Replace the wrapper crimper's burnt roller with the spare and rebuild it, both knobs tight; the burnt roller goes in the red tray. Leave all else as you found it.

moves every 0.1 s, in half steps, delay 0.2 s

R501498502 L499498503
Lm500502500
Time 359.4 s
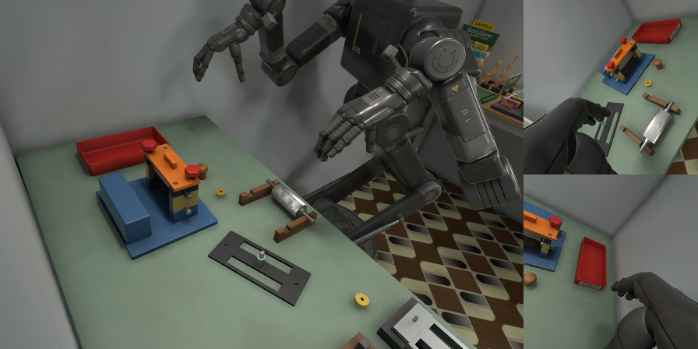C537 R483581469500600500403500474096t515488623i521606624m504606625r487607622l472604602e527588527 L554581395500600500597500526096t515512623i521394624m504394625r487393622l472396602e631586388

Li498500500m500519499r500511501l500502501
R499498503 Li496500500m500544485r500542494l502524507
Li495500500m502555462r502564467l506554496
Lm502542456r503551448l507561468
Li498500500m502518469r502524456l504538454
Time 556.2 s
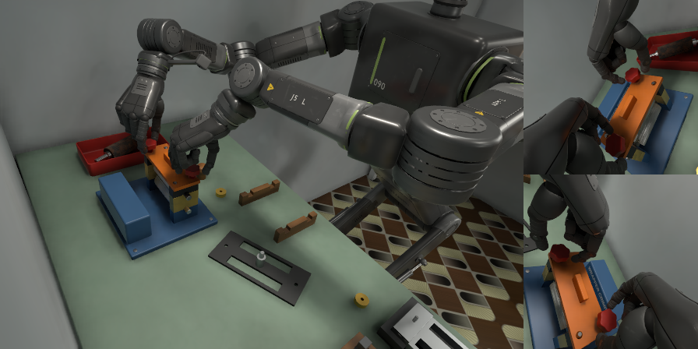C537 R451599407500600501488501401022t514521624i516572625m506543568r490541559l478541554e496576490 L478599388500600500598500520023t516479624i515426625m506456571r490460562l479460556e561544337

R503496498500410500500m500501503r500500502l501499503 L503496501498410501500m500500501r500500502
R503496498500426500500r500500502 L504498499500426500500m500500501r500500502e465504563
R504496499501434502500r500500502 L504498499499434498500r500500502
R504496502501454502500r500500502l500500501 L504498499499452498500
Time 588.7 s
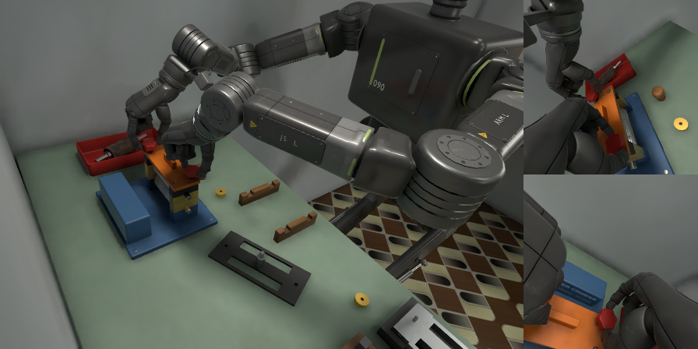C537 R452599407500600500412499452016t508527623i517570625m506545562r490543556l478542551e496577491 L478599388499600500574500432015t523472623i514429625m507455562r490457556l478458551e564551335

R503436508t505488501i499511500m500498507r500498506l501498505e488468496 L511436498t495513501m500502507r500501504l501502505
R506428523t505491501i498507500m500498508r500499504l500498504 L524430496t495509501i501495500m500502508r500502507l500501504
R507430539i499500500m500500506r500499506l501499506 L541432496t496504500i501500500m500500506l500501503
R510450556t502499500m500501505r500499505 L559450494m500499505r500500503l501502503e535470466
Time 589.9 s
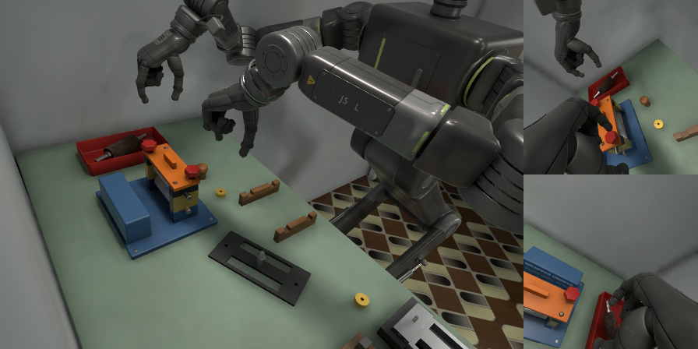C537 R454579425500600500412500452032t515514624i515579626m506544574r490540566l478539559e494569504 L496579386500600500574500432032t515486624i515421625m507456574r490460566l479461558e575540324

hold
hold
R504496499
hold
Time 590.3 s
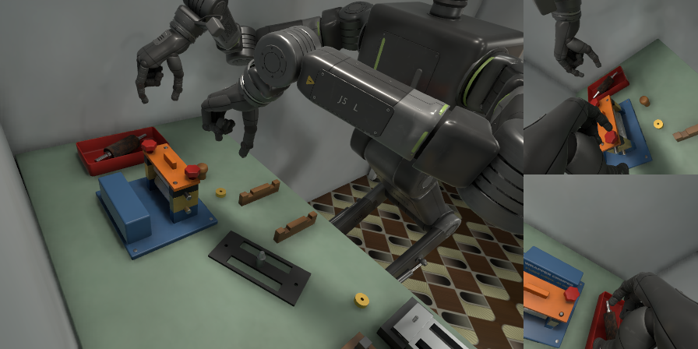C537 R454580425500600500412500452032t515514624i515579626m506544574r490540566l478539559e494569503 L496579386500600500574500432032t515486624i515421625m507456574r490460566l478461559e575540324

hold
hold
hold
hold
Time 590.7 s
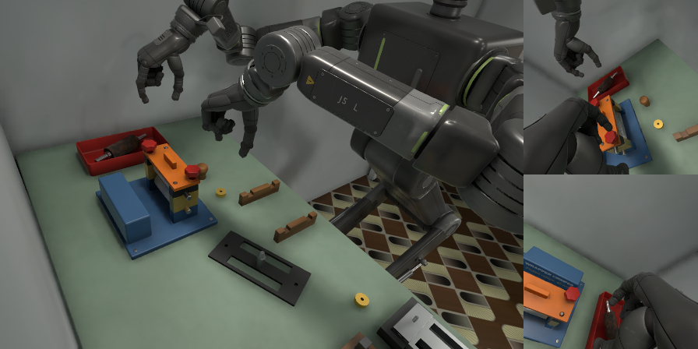C537 R454579425500600500412500452032t515514624i515579626m506544574r490540566l478539559e494569503 L496579386500600500574500432032t515486624i515421625m507456574r490460566l478461559e575540324

done
